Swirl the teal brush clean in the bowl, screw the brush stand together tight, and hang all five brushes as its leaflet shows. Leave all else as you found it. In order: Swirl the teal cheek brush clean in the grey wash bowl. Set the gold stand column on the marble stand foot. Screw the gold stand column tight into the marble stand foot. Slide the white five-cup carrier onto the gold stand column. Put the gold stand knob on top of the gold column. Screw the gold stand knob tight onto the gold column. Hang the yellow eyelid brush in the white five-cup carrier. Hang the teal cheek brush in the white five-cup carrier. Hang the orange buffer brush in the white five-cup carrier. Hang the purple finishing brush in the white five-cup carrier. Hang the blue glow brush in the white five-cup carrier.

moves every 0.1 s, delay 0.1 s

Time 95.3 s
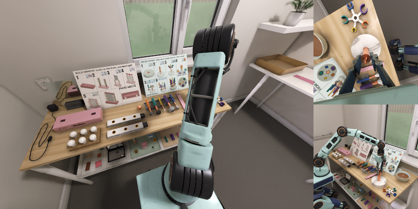C546 R584617397500600500505500400032e538523327 E482547

R500500499500556501500
R500500499500555500500
R500500499500555500500
R500500499500554500500
R500500499500555500500e487507508
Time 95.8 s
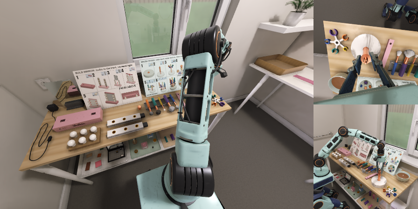C546 R584617397500600500411500454032e531526331 E482547

R500500499500555501500
R500501499500555501500
R500501499500554501500
R500501499500554501500e489510509
R500501499500554501500
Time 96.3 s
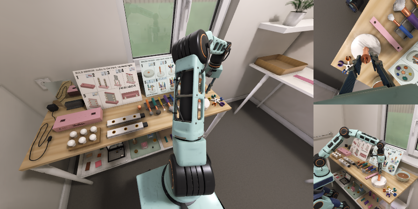C546 R585617397501600500415500553032e524530335 E482547

R500501499500555501500
R500501499501555501500
R500501499501554501500e490510508
R500501499501555501500
R500501499501555500500
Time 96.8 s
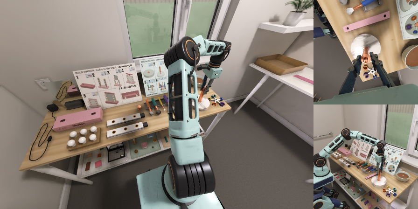C546 R585617397500600500503500600032e519536339 E482547

R500501499501555500500
R500501499501554500500e491512507
R500501499501555500500
R500501499500555500500
R500501498500554500500e492512507
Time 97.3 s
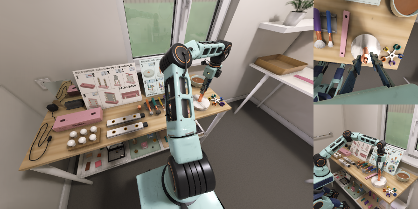C546 R585617397500600500588500548032e516541343 E482547

R500501498500555500500
R500501498500551500511
R500501498500531500500
R499501500500511500500
hold
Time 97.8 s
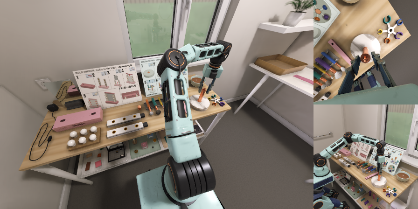C546 R584617397500600500598500480043e513545345 E482547

hold
hold
R501500500500477500500e502498499
R501500500500454500500
R500500500500445500500
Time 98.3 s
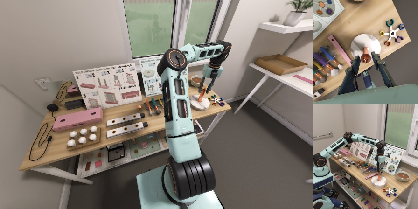C546 R585618397500600500599500514043e514544344 E482547

R500499500500445499500e504489494
R500499500500445499500
R500500500500446500500
R500500500500445500500
R500500500500445500500e506490494
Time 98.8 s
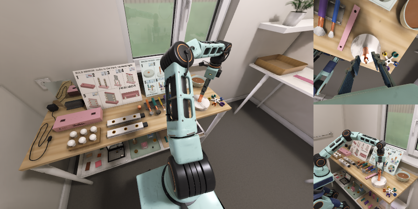C546 R585618397500600500548500588043e517538341 E482547

R500499500500445499500
R500500500500445499500
R500499500500446500500
R500499501500446500500e510492493
R500500501500446499500
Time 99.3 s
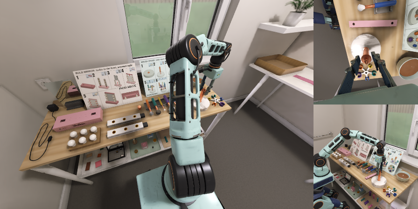C546 R584618397500600501440499580043e522532337 E482547

R500500500500445499500
R501500499500445500500
R500500499499446500500e510493494
R500500501500446499500
R499500501500445499500
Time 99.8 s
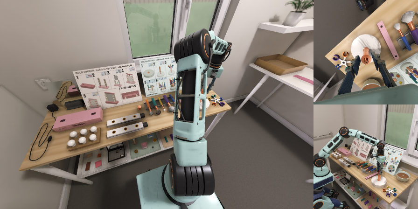C546 R585618397500600500401500488043e528527333 E482547

R500499499500446500500
R500499500500446500500e509496494
R501500500500446499500
R500500500500446499500
R500500500500445500500
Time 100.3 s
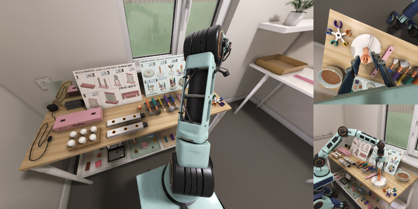C546 R585617397500600500450500413043e533525330 E482547

R500500500500449500500
R500500500500469500500
R500500500500489500500
hold
R500500500500500500474
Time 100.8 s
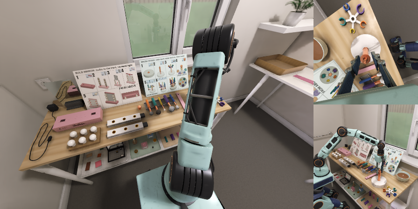C546 R585617397500600500508500400043e537523327 E482547

hold
hold
hold
hold
hold
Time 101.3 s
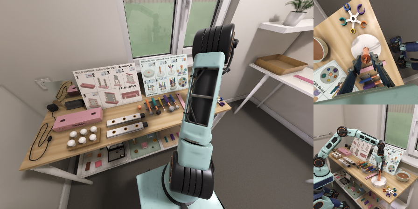C546 R585617397500600500508500400032e537523327 E482547

R500500499500504500500
R499500499499523500500
R499500499500544500500e488504507
R499501499500553500500
R500501499500554501500
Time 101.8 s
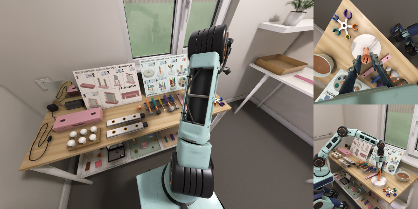C546 R585617397500600500455500411032e534524329 E482547

R500501499500555501500
R499501499500555501500
R499501499500555501500e487507509
R500501499499554501500
R500501500499555501500
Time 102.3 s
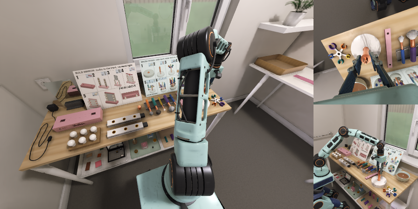C546 R585617397500600501400501494032e527527333 E482547

R500501500500554501500
R500501499500555501500e490510509
R500501499500555501500
R500501499501554501500
R500501499501555501500
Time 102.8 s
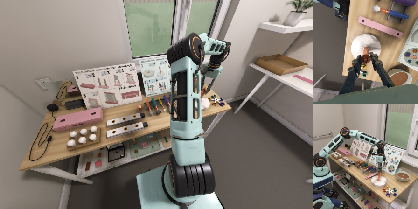C546 R584617397501600500444501583032e522532337 E482547

R500501499501555501500e491511508
R501501499501555501500
R501501499501555501500
R501501499501555500500e491510507
R500501499501554500500
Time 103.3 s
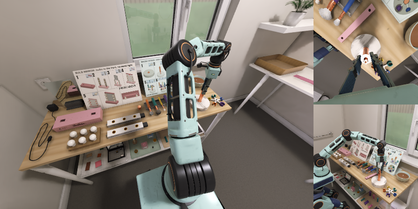C546 R584617397500600499534501594032e519537340 E482547

R500501498501554500500
R500501498501555500500e490512506
R500501498500556499500
R500501498500555499500
R500501498500550500511e493512506
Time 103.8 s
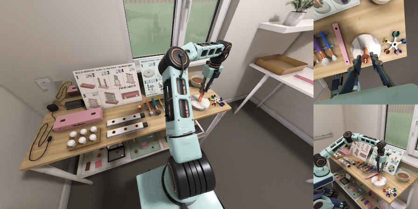C546 R584617397500600500600500509032e514544345 E482547

R500501498500531500500
R500501499500511499500
R500500500
hold
hold
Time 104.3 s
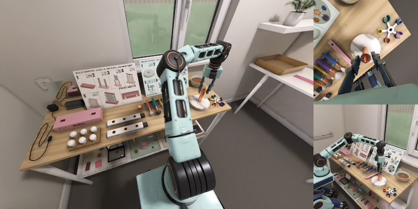C546 R585618397500600500598500480043e513547346 E482547

R500500500500476500500
R500500500499454500500
R501500500500446500500e506489494
R500500501500445500500
R500500500500445499500
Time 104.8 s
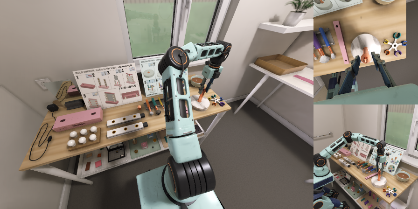C546 R585618397500600500590500544043e515543344 E482547

R500499500500445499500
R500499500500445500500e506490494
R500500500500446500500
R500500500500446500500
R500500499500445499500
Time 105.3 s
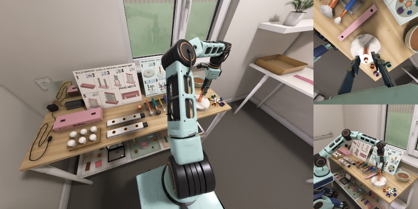C546 R584618397500600500507500600043e518537340 E482547

R501499500500446499500e508491493
R500499500500446500500
R500500500500446500500
R500500500500446499500
R500500501500445499500e509493494
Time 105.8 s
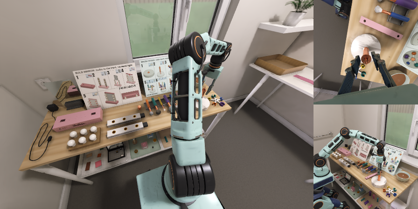C546 R584618397500600500418500558043e524531336 E482547

R500500500499445500500
R500500500500446500500
R501499500500445500500
R500500500500446499500e509494494
R500500500500446499500
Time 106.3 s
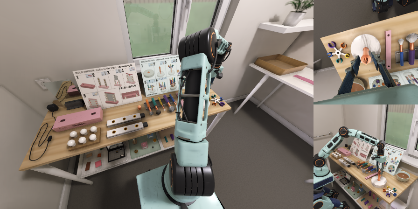C546 R585618397500600500414500449043e531526331 E482547

R499500500500446500500
R500499500500446500500
R500500500500446499500e509496495
R500500500500449499500
R500500500500469500500
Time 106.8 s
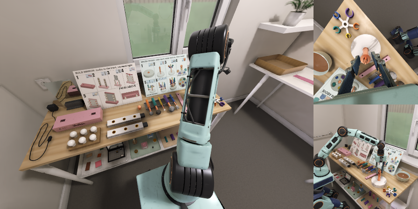C546 R584618397500600500498500400043e536523328 E482547

R500500499500490500500
hold
R500500500500500500474
hold
hold
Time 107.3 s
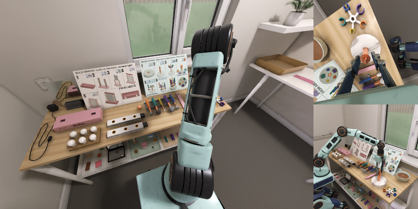C546 R585618397500600500508500400035e537523327 E482547

hold
hold
hold
R500500499500504500500
R500500499500523500500
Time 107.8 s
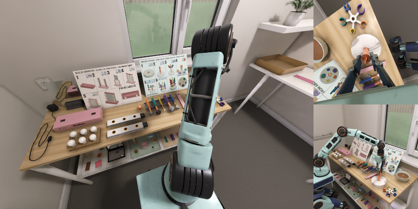C546 R585618397500600500505500400032e537523327 E482547

R500500499500544501500
R500500499500554501500e488505508
R500500499500555500500
R500500499500555500500
R500500499500555501500
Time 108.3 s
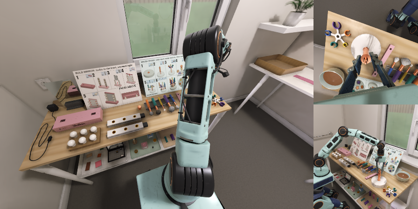C546 R585618397500600500423500437032e531525331 E482547

R500500499500555501500
R500500499500555501500e487509509
R500501499500555501500
R500501499499554501500
R500501499499554501500
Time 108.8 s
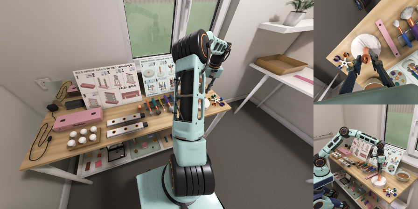C546 R585618397500600501403500525032e526528334 E482547

R500501499500555501500
R500501499500554501500e490510508
R500501499501555501500
R500501499501555501500
R500501499501555501500e491511508
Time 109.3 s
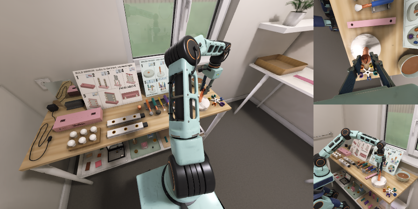C546 R584618397500600500483500598032e520535339 E482547

R500501499501554501500
R500501499501554500500
R500501499501555500500
R500501498500555500500e491513507
R500501498500554500500
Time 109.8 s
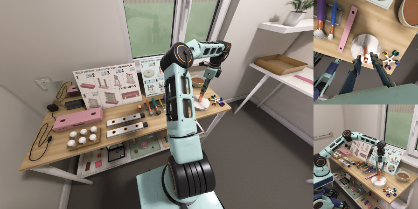C546 R584618397500600500575500566031e516541343 E482547

R500501498500555500500
R500501498500556500500e493513507
R499501499500552500500
R500501500500534500500
R500501500
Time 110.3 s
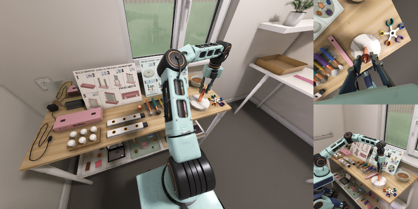C546 R585618397500600500599500484032e513546346 E482547

hold
hold
R500501500500502500518
hold
hold
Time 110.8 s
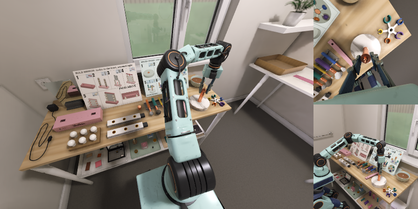C546 R584618397500600500598500481044e513546346 E482547

hold
hold
hold
hold
hold
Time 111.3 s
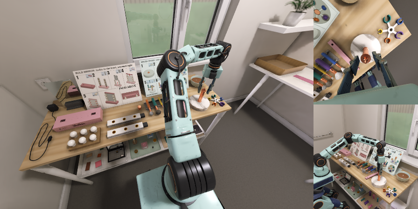C546 R585618397500600500598500480050e513546346 E482547

R500485500
R500471500
R500467499
R501472498500498500540e505493496
R510474489499492500540
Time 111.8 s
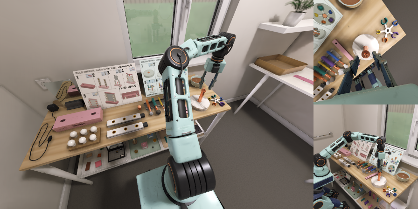C546 R585605397500600500598500482050e515542343 E482547

R520475479500486500540
R527481474500484500540
R531491474500483500536
R534503478500482500500
R535511482500483500500
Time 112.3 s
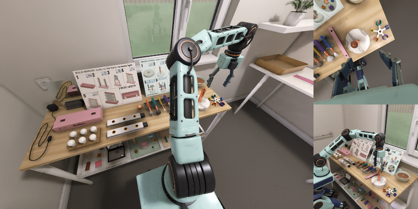C546 R599598384500600501599500512105e524535339 E482547

R534520489499483500500
R532526496499483499500e524514508
R528531503500483499500e522517509
R523534509500483499500e522518509
R519536514500483500500e520520508
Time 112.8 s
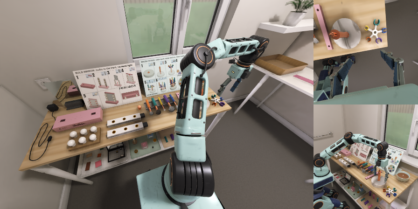C546 R615613383500600499590500543105e538542343 E482547

R515536518501483500500e519522508
R511535521501483499500
R509534524501483499500
R506533527500483500500
R505531526500484500500
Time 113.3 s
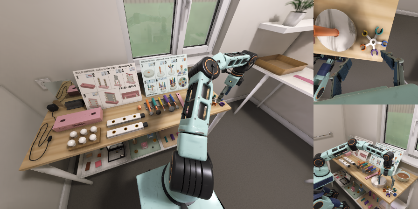C546 R622632395499600499571501571105e549556347 E482547

R502524521501487499500
R501515514502490499500
R500506507
R500502502501498500500
R500500501
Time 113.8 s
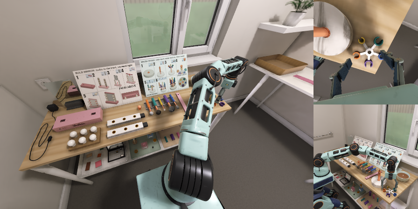C546 R622640401500600500559500581105e553562347 E482547

hold
hold
hold
R497508499
R495515499
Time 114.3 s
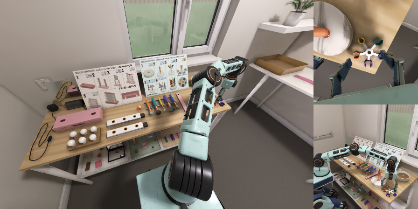C546 R622640402500600500559500581105e553562347 E482547

R496515499500499500500
R498510500
R499511500
R500514500
R500512500
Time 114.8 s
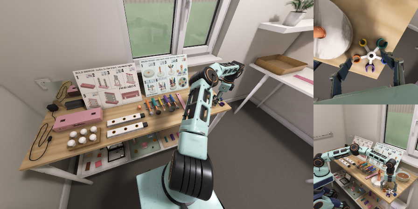C546 R621647401500600500558500581105e551564349 E482547

R501507500
R500502500
hold
R500500500500500500470
R500500500
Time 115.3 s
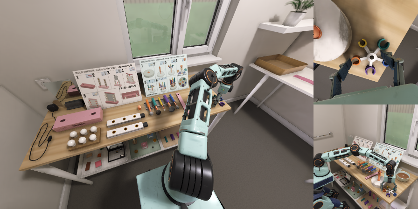C546 R621650401500600500558500581105e552565349 E482547

hold
hold
hold
hold
hold
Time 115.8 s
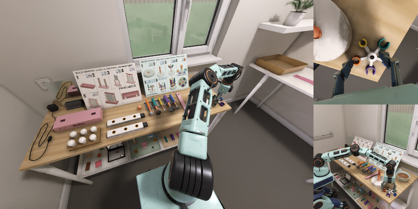C546 R621650401500600500558500581091e552565349 E482547

hold
R500488500e498498500
R500475499500502500500
R496467494500508500500
R493465488500515500500
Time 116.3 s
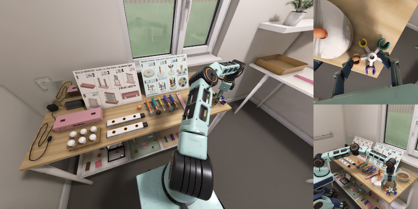C546 R620641400500600501563500578091e550561348 E482547

R491465485499518500500
R490466485499518500500
R488467485499519500500
R486467483499519500500e480480495
R485468483500518501500e479481495
